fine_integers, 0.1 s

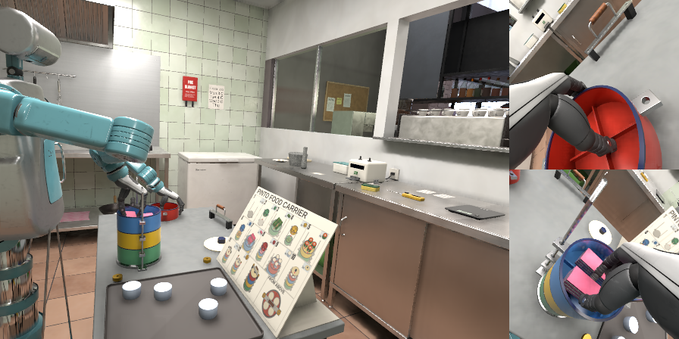R 352 -64 944, -14 0 -99, 99 0 -14, 15, tips 15 25 124, 15 67 125, 6 44 65. L 568 344 802, 5 0 -100, -100 1 -5, 69, tips 15 -3 124, 22 -85 125, 4 -88 125. Base. Camera 273 -1104 1279, 45 88 -16, 89 -45 6
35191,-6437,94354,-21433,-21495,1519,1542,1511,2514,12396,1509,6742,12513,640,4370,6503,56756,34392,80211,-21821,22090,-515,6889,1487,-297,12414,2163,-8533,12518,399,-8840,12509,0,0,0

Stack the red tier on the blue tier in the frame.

35214,-6407,93610,-21439,-21500,1466,1317,1511,2563,12396,1559,6692,12513,640,4466,6406,56722,34398,80218,-21821,22082,-521,5159,1584,-2729,12315,2063,-7247,12468,399,-8178,12514,-19,-13,1
